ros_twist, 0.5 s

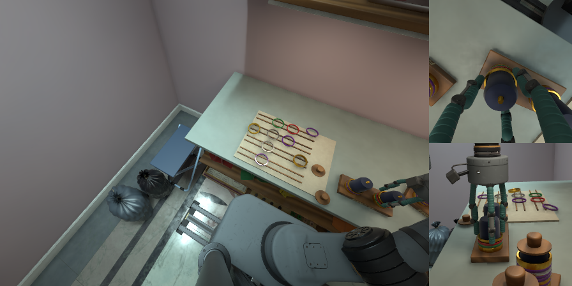R 479 -392 67, -2 0 -100, -94 35 2, 67. Base. Camera -2 200 790, 43 24 -87, 49 -87 0

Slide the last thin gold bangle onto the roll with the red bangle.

twist: {linear: {x: 0.000, y: 0.000, z: -0.003}, angular: {x: 0.00, y: 0.00, z: 0.00}}
gripper: {position: 0.082}
cmd_vel: {linear: {x: 0.000, y: 0.000}, angular: {z: 0.000}}
